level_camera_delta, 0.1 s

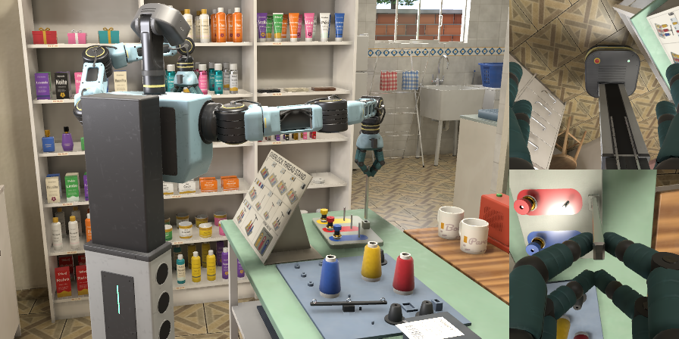R 381 446 1778, 2 100 3, 99 -2 12, 2, tips 19 -6 131, 19 12 131, -19 5 130, -19 -5 130. L -248 254 1974, 0 100 0, 92 0 -40, 112, tips 19 66 131, 19 -66 131, -19 -66 131, -19 66 131. Base. Camera 672, 0 24 97, 100 1 0

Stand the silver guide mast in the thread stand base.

R500507500500500500498t500514493i500478489m500484491r500516491 L500500500500500500500 B500500500
